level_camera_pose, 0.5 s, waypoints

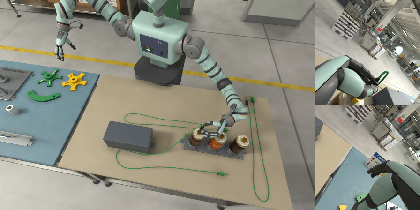R -477 599 718, 0 100 0, -43 0 -90, 81, tips 13 -10 103, 18 89 104, 3 90 105. L 227 711 330, -99 7 11, 10 -17 98, 11, tips 13 -27 104, 18 -50 105, 4 -52 105. Base. Camera 916, 1 84 54, 100 -1 0
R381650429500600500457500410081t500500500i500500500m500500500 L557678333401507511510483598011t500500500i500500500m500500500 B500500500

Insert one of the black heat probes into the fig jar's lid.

R381650430500600500457500410081 L557679333401508512510483598000t501487496i499509497m500506498
